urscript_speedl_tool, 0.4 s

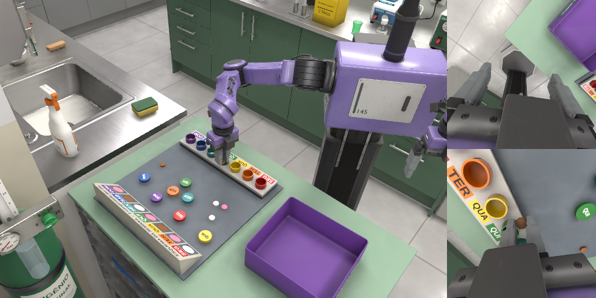R 6 874 918, -1 100 1, -81 0 -58, 18. L 501 639 627, 0 100 0, -98 0 17, 94. Base. Camera 1845, 1 67 74, 100 -1 0

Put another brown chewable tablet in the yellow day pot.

speedl(in_tool([0.032, -0.044, 0.018, 0.00, 0.00, 0.00]), a=5) # right
rq_move(215) # right
speedl(in_tool([0.000, 0.000, 0.000, 0.00, 0.00, 0.00]), a=5) # left
rq_move(0) # left
set_base([0.000, 0.000, 0.000])
